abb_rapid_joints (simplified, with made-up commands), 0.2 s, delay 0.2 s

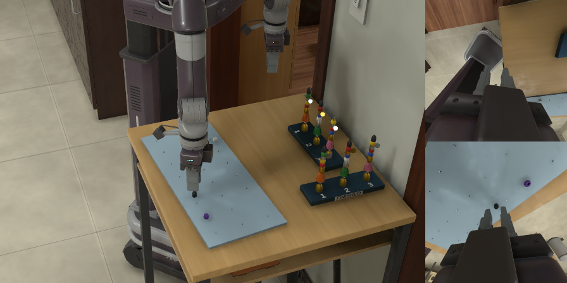R joints 56 52 38 77 0 14 -74, 276 -509 854, 0 0 -100, 32 -95 0, 22. L joints -40 20 62 96 4 2 65, 256 23 908, -1 1 -100, 48 -88 -1, 26. Torso joints 843. Camera 889 -1619 1937, -36 71 -60, 89 46 1
T_ROB_R: MoveAbsJ [56.0,51.5,37.5,76.7,-0.2,14.1,-74.5], v10, fine, tool0;
T_ROB_R: g_MoveTo 22.1;
T_ROB_L: MoveAbsJ [-40.0,20.3,62.1,96.4,3.6,1.6,64.8], v10, fine, tool0;
T_ROB_L: g_MoveTo 26.5;
Set_torso [842.5];

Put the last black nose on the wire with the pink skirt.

T_ROB_R: MoveAbsJ [56.1,56.9,37.3,72.8,-0.2,12.8,-74.4], v150, fine, tool0;
T_ROB_L: MoveAbsJ [-39.9,20.3,62.2,96.4,3.7,1.6,64.7], v10, fine, tool0;
